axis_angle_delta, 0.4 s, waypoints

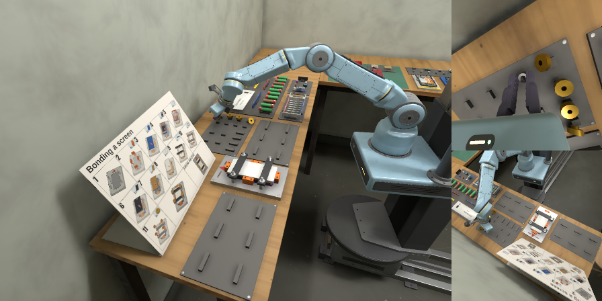R 809 -9 38, 42 -20 -89, -43 -90 0, 14. Base. Camera 582 1012 619, 15 -79 -60, -99 -17 -3

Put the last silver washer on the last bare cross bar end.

position: -3.9 4.5 3.7; rotation: 0.00 -0.01 1.00 5.9; gripper: 1.0
base: 0.0 0.0 0.0
